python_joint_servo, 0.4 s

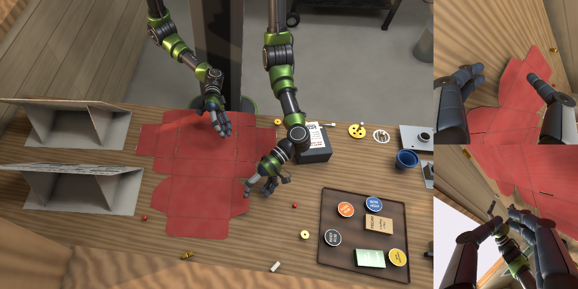R joints -45 -6 97 -105 -44 -47, 547 76 115, 84 37 -39, -52 40 -75, 9, tips 0 -14 145, 12 13 146, -12 12 146. L joints 12 25 65 74 -61 83, 750 202 64, 52 -34 -79, 38 -73 57, 72, tips 0 45 145, 12 -44 146, -12 -44 146. Torso joints 677. Base. Camera 1144 141 1057, -50 -8 -86, -8 100 -4
right.servo_j([-0.789, -0.109, 1.693, -1.829, -0.773, -0.826])
right.gripper.move(0.009)
right.move_thumb(0.000, -0.014, 0.145)
right.move_index(0.012, 0.013, 0.146)
right.move_middle(-0.012, 0.012, 0.146)
left.servo_j([0.201, 0.438, 1.140, 1.293, -1.065, 1.452])
left.gripper.move(0.072)
left.move_thumb(0.000, 0.045, 0.145)
left.move_index(0.012, -0.044, 0.146)
left.move_middle(-0.012, -0.044, 0.146)
torso.move(0.677)
base.move(0.000, 0.000, 0.000)

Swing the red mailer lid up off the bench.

right.servo_j([-0.894, -0.234, 1.684, -2.166, -0.616, -0.945])
right.gripper.move(0.010)
right.move_thumb(0.000, -0.014, 0.146)
left.servo_j([0.167, 0.505, 0.969, 1.438, -1.117, 1.167])
left.gripper.move(0.073)
left.move_index(0.012, -0.045, 0.146)
left.move_middle(-0.012, -0.043, 0.147)
base.move(0.000, 0.000, 0.001)
